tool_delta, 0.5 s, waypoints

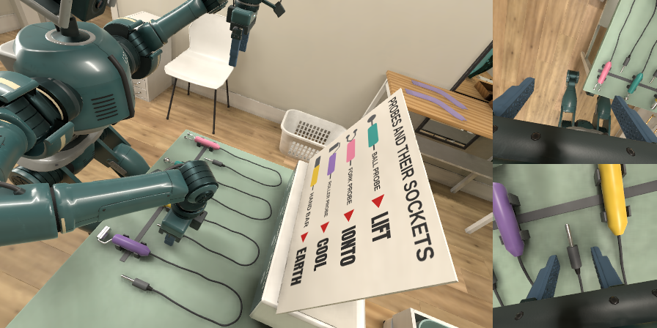R -58 556 302, -19 98 6, 32 1 95, 46. L 35 294 737, 0 100 0, -22 0 -98, 110. Base. Camera 572, 14 70 70, 98 -20 0

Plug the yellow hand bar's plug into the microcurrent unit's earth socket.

R500500500500500500454 L500500500 B500500500
